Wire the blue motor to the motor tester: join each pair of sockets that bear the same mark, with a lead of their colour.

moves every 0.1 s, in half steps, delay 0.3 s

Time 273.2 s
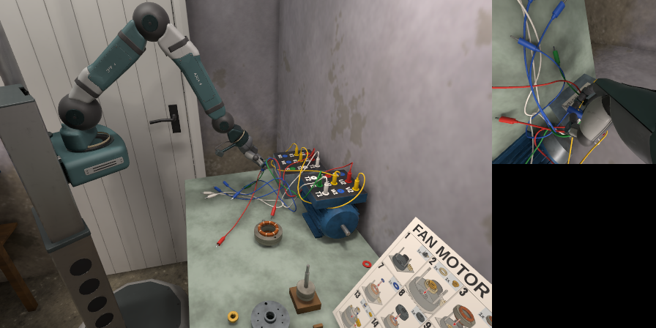C529 R521631477572552453519549585001t516536605i519557608m506545562e439509470

R537482528518504465500t502509496i502490494
R537484528518502465500i502491495
R538486527520502466500i502490494
R540488528520502466500i502491495
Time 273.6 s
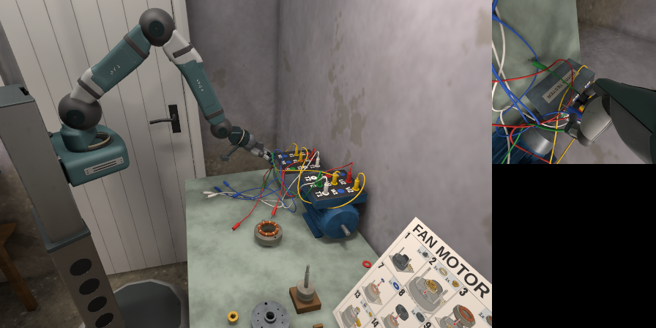C529 R530626484582537457534529590001t516536605i518557608m506545563e443514472

R541492530520500466500t503510496i502489494
R541496530521500467500t503512495i502488493
R537498528518500470500t503513494i502487492
R528498523514498477500t503515492i503485491
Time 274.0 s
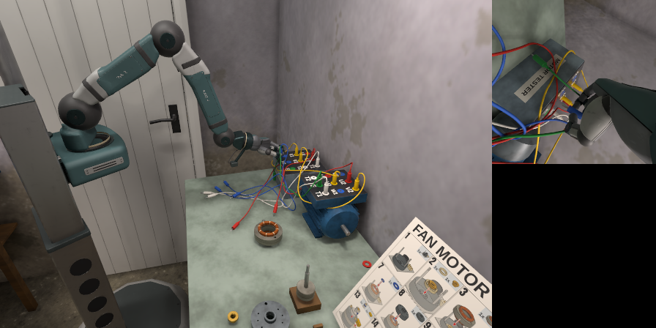C529 R539623489589522460539506592000t516536605i518557608m506545563e449523475

R517498514508498486500t504516491i503484489
Rt504516491
hold
R500500500500500500500
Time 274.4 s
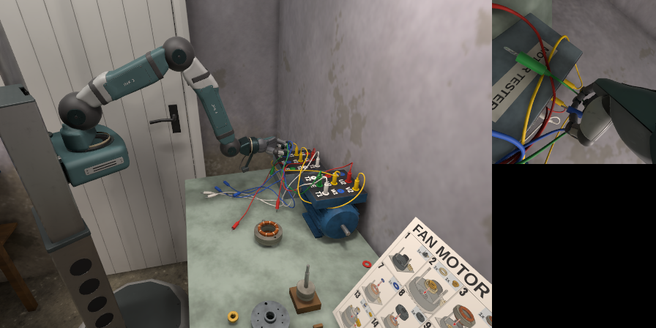C529 R545622493592513463539492592000t516536605i519557608m506545563e453532477

hold
hold
hold
R501500499
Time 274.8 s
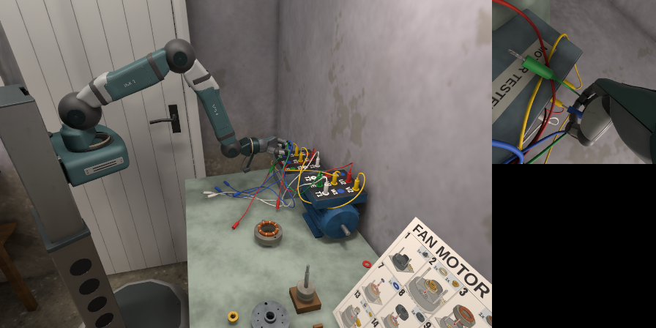C529 R545622493592512463538492592000t516536605i518557608m506545563e453532477

hold
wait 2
R500504500501500507500
R500508500503500514500
R497514500504502524500
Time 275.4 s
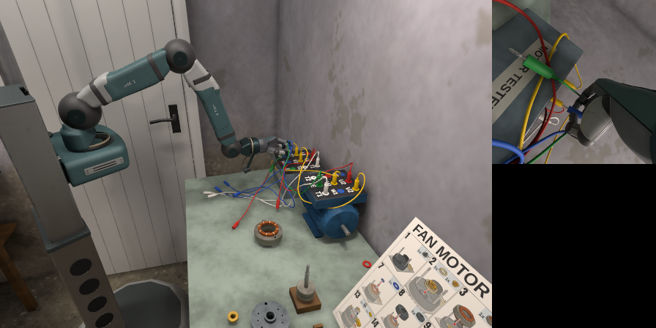C529 R545623493592512463539492592000t516536605i518557608m506545563e453533477

R497518500504502530500
R497522500503502525500
R500522500501502516500t503512494i502487492m500500499
R500518500t503508497i502491495
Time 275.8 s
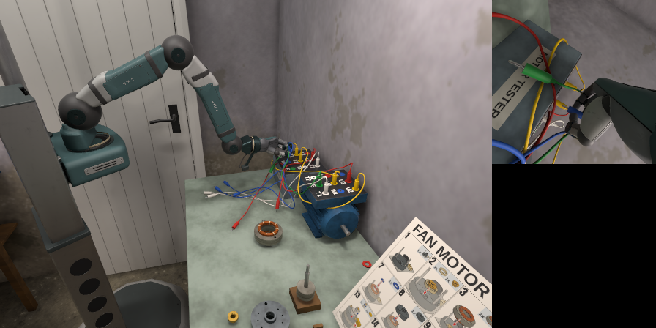C529 R544627493588530462541497591000t516536605i518557608m506545563e451529477

R500512500t503507498i500492496
Rt503508497i499491495
R500508500t504510495i501489493
Rt503513494i502487492
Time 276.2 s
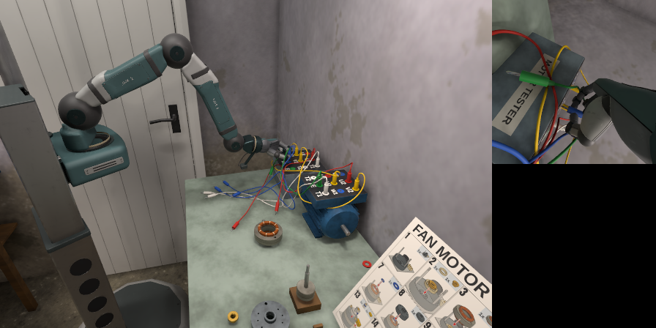C529 R544629493586534462541498591000t515536605i520557608m506545562e452529477

Rt504514493i503486491m500500501
Rt504515492i503484490
R500504500500500500500t505516491i503484489
hold
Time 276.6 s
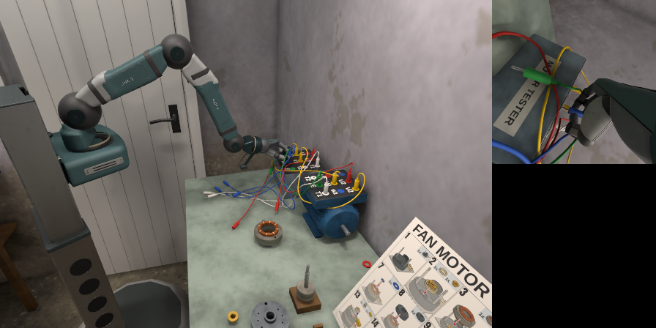C529 R544630493586534462541498591000t515537605i518557608m506545562e452529477

Rt505516492
hold
R500498500
R500492500
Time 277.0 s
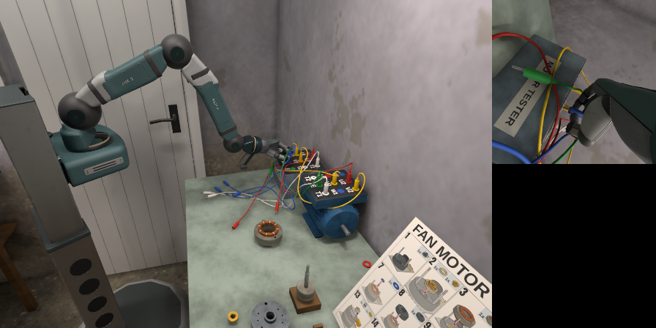C529 R544630493586534462541498591000t515537605i518557608m506545563e452529477

R501488501
R500486500t504513494i503487492m500500499
R500490500t504508497i502490495
Rt503507498i501492496
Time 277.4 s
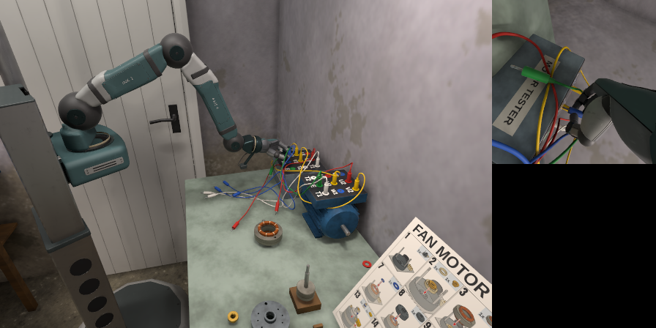C529 R544629493586534462541498591000t515537605i518557608m506545563e451528476

Rt503507497
Ri502492495
hold
R500502500499500496500
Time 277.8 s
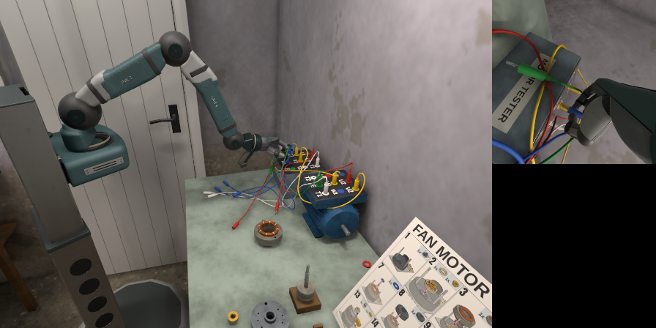C529 R544627493586534462541498591000t517536606i518557609m506545562e451527476

R501506501494498492500
R501512501496498493500
R501514501
R500512500
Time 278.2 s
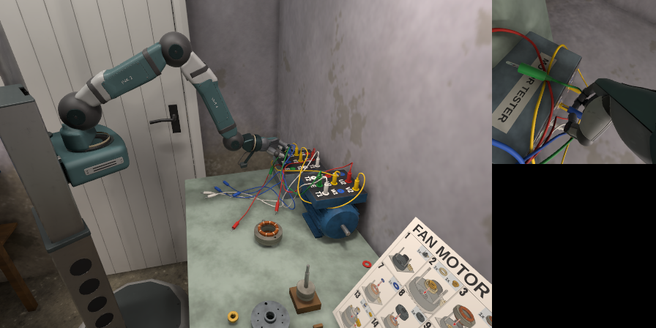C529 R544628493587531462540498591000t517536606i519557608m506545562e451529477

R500510500
R500506500
Rt502509496i501491495m500500501
Rt502511495i501489494
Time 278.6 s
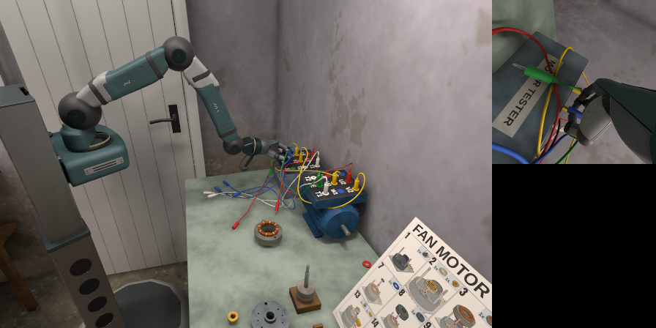C529 R545630494588529462540498592000t517536606i519557608m506545562e453531477

Rt502512494i502488493
Rt503514493i503486492
R500502500499500499500t503515492i503485491
Rt504519489i504482488
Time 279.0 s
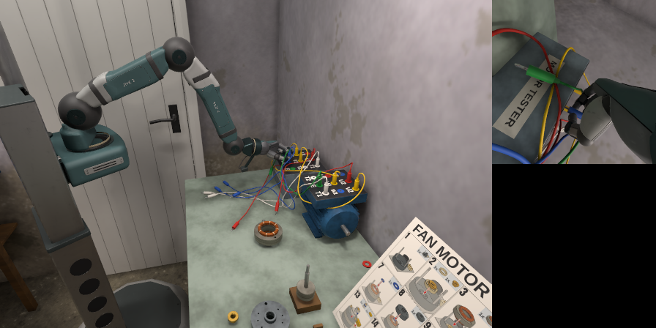C529 R545630494588530462540498592000t516536606i518557608m506545563e453531477

R499504499t504521487i505480485
R497506497t504521487
R499510499
R499514499
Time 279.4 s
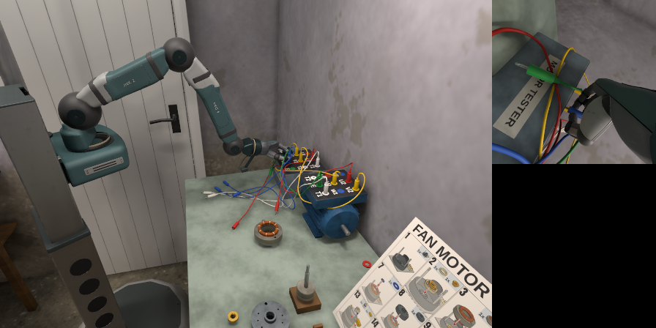C529 R544631493588529462540499592000t516537605i518557608m506545563e453532477

R499516499
R499520499
R499520499
R499522499
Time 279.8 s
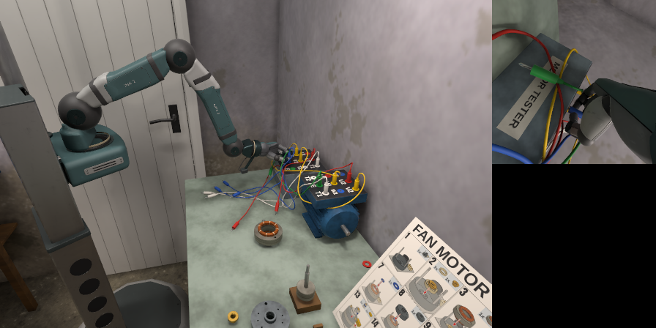C529 R545632493588528462540498592000t516537605i518557608m506545563e453533477

hold
hold
hold
hold
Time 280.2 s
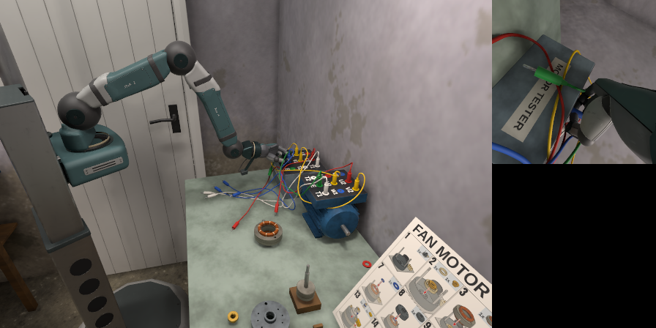C529 R544633493588528462540498592000t515537605i518557608m506545563e454534477

hold
hold
R501502501500500500500
hold
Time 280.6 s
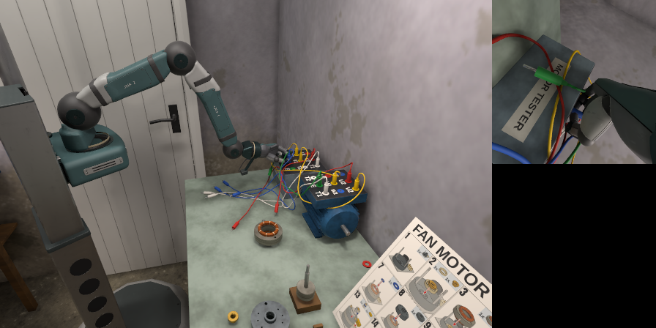C529 R544633493588529462540498592000t515537605i518557608m506545563e454534477

hold
hold
hold
R501502501500500500500
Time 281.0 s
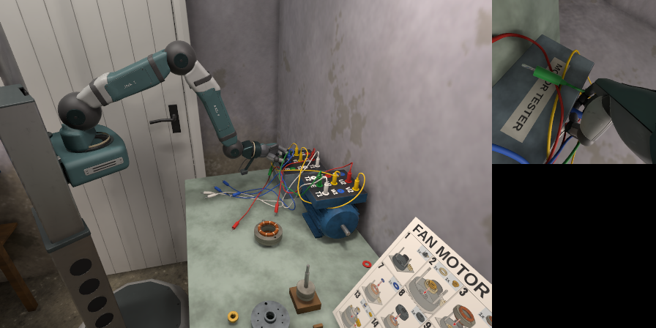C529 R544633493588529462540497592000t516537605i518557608m506545563e454534477

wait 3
R501504501t504520488i504481486
R500510500499500501500t502508498i502492495m500499503
R500516500497500503500t498490506i498513504m500499506
Rt498479507i496525505m500499510
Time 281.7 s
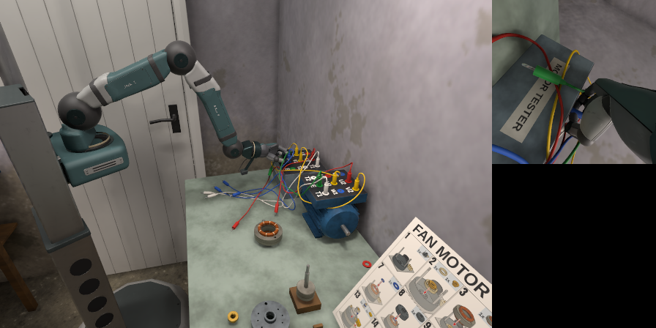C529 R544633493588529462540497592000t516537605i518556608m506545563e454534477

Rt499476505i496527504m500499508
Rt500482502i497525503m500500505
R501504496t502487500i499516500m500500502
Rt502491500m500500501
